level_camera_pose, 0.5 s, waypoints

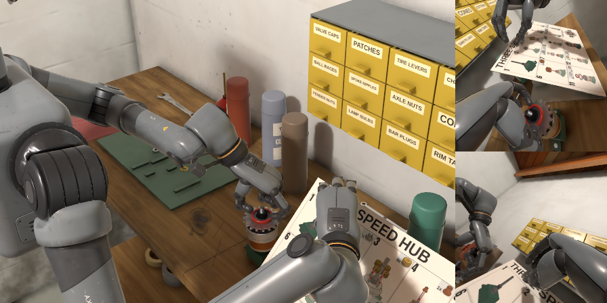R 150 649 815, 16 56 81, 8 -83 55, 12, tips 17 32 124, 25 61 124, 6 61 124, -14 61 121. L 35 764 935, 2 100 5, -95 1 32, 23, tips 18 -19 108, 26 -73 109, 6 -45 63, -14 -43 56. Base. Camera 1780, -3 54 84, 100 5 0
R537662454516556581508417555012t500500500i500500500m500500500r500500500 L509691484502600505405501532023t500500500i500500500m500500500r500500500 B500500500

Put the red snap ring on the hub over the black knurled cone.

R538662454516556581509417556013m500499500 L509692484502600505405501532021t500501500i500499500
